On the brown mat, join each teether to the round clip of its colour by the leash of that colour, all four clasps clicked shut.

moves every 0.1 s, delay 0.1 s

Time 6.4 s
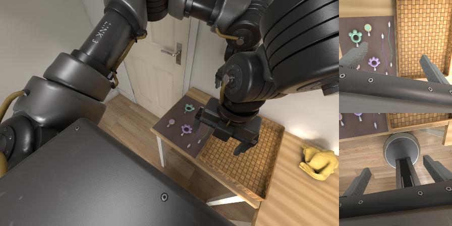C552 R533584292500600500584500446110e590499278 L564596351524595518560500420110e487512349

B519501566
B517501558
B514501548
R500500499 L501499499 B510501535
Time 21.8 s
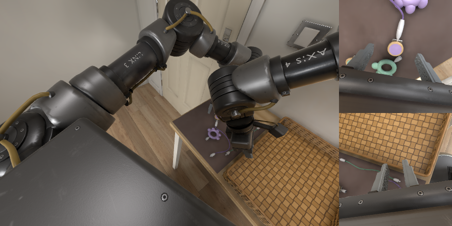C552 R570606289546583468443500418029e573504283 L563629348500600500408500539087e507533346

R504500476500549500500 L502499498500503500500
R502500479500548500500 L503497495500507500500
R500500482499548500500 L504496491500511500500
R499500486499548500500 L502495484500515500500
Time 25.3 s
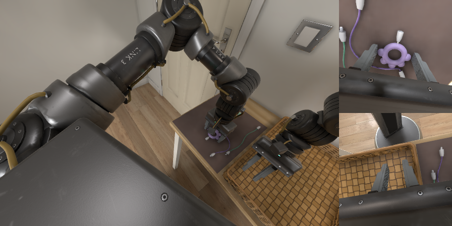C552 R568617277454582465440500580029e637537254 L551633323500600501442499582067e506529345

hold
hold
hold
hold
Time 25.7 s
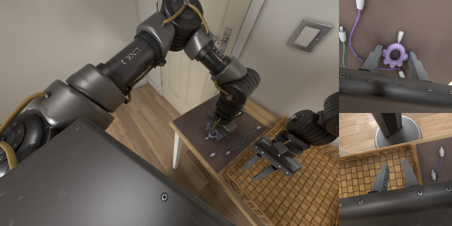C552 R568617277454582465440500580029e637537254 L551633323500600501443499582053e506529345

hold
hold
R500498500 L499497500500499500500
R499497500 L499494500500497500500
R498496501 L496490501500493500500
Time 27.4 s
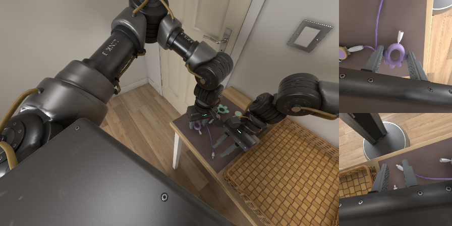C552 R546619298451582471450501587029e621543273 L532626331501600500406501466050e484528358

R499508501 L493499502500487501500
R501504500 L496500501500494500500
hold
hold
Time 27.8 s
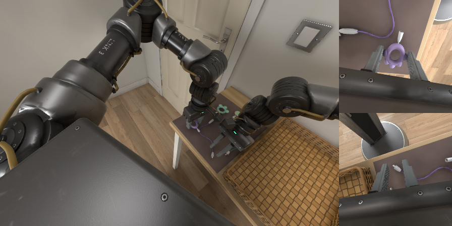C552 R545622298450582472451500587029e621544273 L529626332500600500413500451050e481528359

L500499500500500500500
hold
hold
L500500500
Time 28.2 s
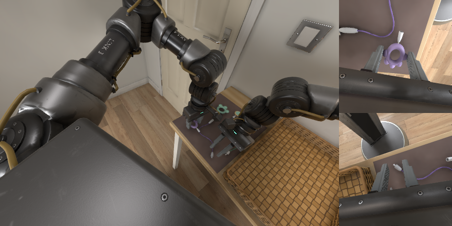C552 R546622298451582472451500587029e621544273 L529625332500600500413500451050e481528359

hold
hold
hold
hold
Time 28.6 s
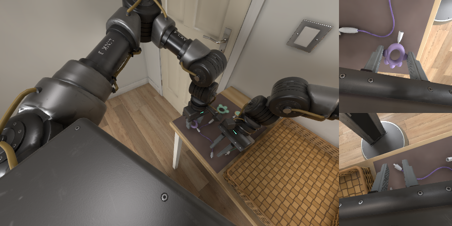C552 R546622298451582472451500587029e621544273 L529626332500600500413500451050e481528359

hold
hold
hold
hold
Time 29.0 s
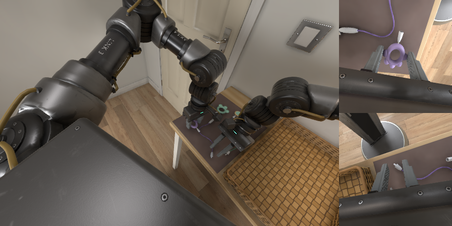C552 R546622298451582472451500587029e621544273 L529626332500600500413500451050e481528359

hold
hold
hold
R499500500500497500500 L496500500
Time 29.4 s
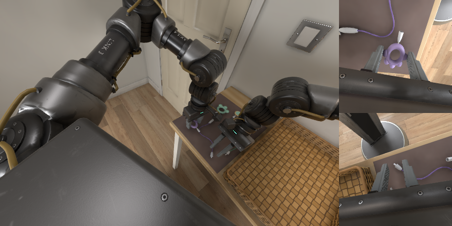C552 R546622298451582472451500587029e621544273 L529626332500600500413500451050e481528359

R499500500500493500500 L490500501500501500500
R499500500500485500500 L481500503
R499500499500478500500 L476500504500502500500
R499500499500471500500e461478525 L477500504
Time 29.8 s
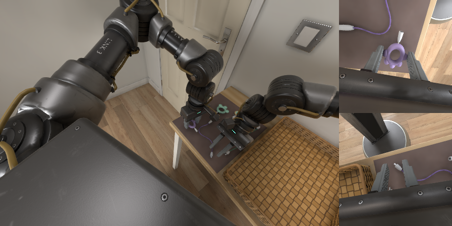C552 R545622298454582465439500580029e615541278 L524626333500600500412500452050e476528361

R499500500500468500500 L484500503500502500500
R500500500500468500500 L492499501
R500500499500472500500
R500500499500480500500
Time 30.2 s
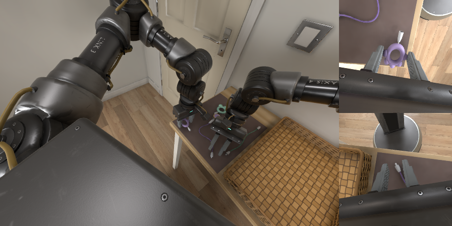C552 R545622298472582450412500548029e597533287 L519626333500600500411500454050e472528361

R500500499500487500500
hold
hold
L500500500
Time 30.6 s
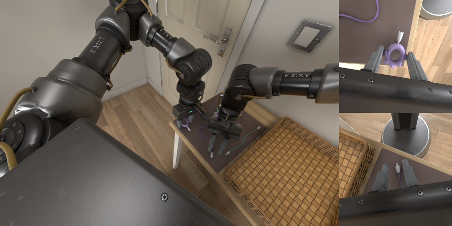C552 R545622298481582446406500534029e591531289 L519626333500600500411500454050e472528361

hold
hold
R500505500501499500500
R500511500
R500517500
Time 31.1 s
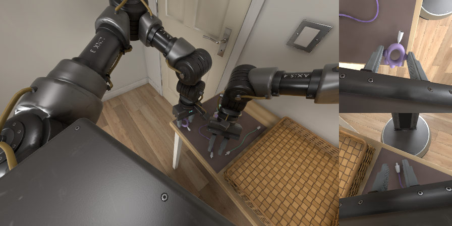C552 R545624298481582446406500533029e591532289 L519626333500600500411500454050e472528362

R500519501
R500517501500499500500
R500513500
R500507500
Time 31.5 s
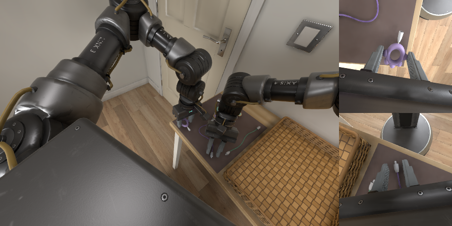C552 R545630298481582446405500532029e589537291 L519626333500600500411500454050e472528361

R500504500
R500502500
hold
hold
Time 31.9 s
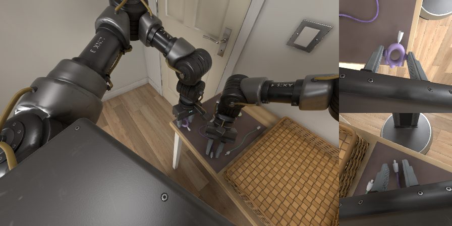C552 R545632298481582446405500532029e589538291 L519626333500600500411500454050e472528361

R500500499500500500471
hold
hold
hold
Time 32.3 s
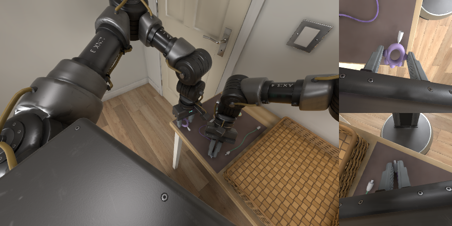C552 R545632298481582446405500532009e589538291 L519626333500600500411500454050e472528362

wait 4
R500497501500501500500
R500495501500503500500
R500492502500509500500
R499492502500515500500
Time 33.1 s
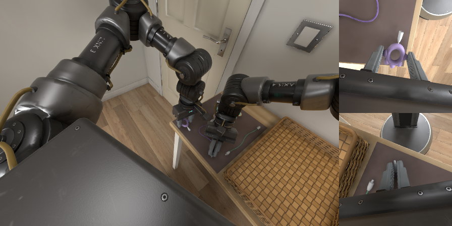C552 R545630298480582447406500535009e592537290 L519626333500600500411500454050e472528361

R498494504500524500500
R497497506500531500500
R497499507500537500500e550521475
R497500508501541500500e551525469 L502500499
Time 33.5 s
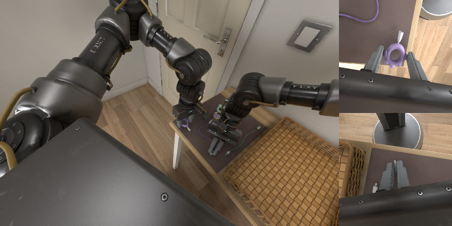C552 R544628300464582456423500564009e607543283 L519626333500600500411500454050e472528361

R496500508501544500500e550526466 L506501496
R496499509500546500500 L512502493
R496500509500546500500 L520505489500501500500
R497500509500545500500 L525507487500502500500
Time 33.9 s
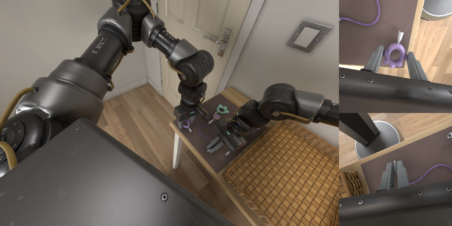C552 R543629304446583484472500596009e624553271 L522627332500600500411500454050e477530360

R496500509500545500500 L526509486
R496500509500545500500e513514485 L522509487500502500500e527505490
R496500509500545500500e504509494 L514507492
R496499509500545500500e495504504 L507505496
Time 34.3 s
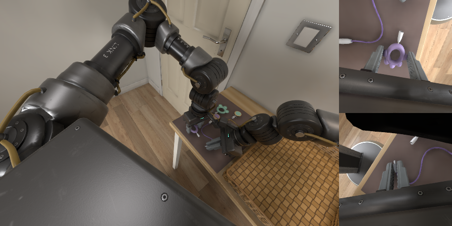C552 R541629307447583518531500595009e630559264 L531630327500600500410500456050e487532357

R496499509500543500500e487500514
R496500509500540500500 L501501500
R497501508500534500500
R498501506500527500500
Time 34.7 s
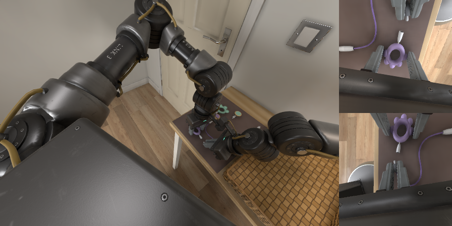C552 R540629310464583543577500564009e623558271 L532631326500600500410500456050e488532357

R499502503500519499500
R499502502500511499500
R500501501500505500500
hold
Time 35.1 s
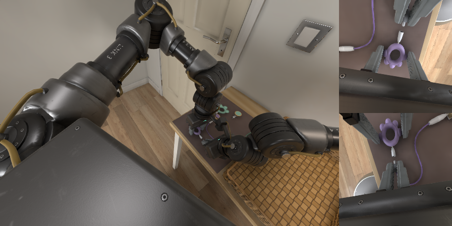C552 R540629312476583550590499544009e617556277 L532631326500600500410500456050e489532357

hold
hold
hold
R498500502
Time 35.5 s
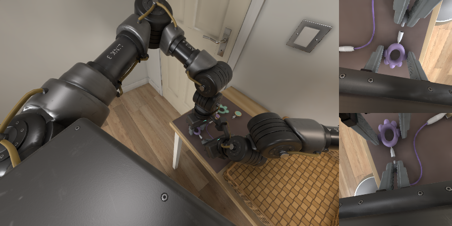C552 R540629312476583550590500544009e617556277 L532631326500600500410500456050e488532357

R496501504499500500500
R496501505
R496500506
R496499508501500500500 L500500500499500500500
